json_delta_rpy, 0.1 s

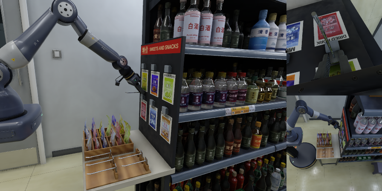R 714 114 1014, 63 5 -77, -8 100 0, 23. Camera 370 -758 1203, 37 90 -22, 93 -37 3

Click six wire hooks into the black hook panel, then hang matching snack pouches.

{"arm": {"grip": 0.30}}
